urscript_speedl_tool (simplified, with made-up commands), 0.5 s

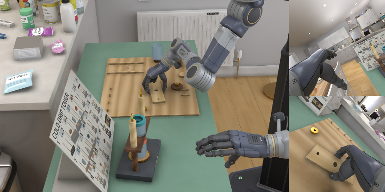R 19 990 1585, -1 100 0, -99 -1 -11, 56, tips 15 8 124, 24 79 126, 7 79 125, -10 40 66, -21 39 59. L 166 724 817, -71 69 12, 70 71 9, 96, tips 15 12 123, 21 -106 124, 4 -106 125, -13 -107 122, -28 -104 102. Base. Camera 1013, -2 54 84, 100 3 0

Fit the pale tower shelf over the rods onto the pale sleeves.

right: speedl(in_tool([-0.001, 0.000, -0.025, 0.00, 0.00, 0.00]), a=5)
right: rq_move(151)
right: set_thumb([0.000, 0.014, -0.002])
right: set_index([-0.001, -0.009, -0.002])
right: set_middle([0.000, -0.007, -0.001])
right: set_ring([0.000, 0.000, -0.008])
right: set_little([0.001, 0.000, -0.008])
left: speedl(in_tool([0.000, 0.000, 0.001, 0.00, 0.00, 0.00]), a=5)
left: rq_move(0)
left: set_thumb([0.000, 0.000, 0.000])
left: set_index([0.000, 0.000, 0.000])
left: set_middle([0.000, 0.000, 0.000])
left: set_ring([0.000, 0.000, 0.000])
left: set_little([0.000, 0.000, 0.000])
set_base([0.000, 0.000, 0.000])
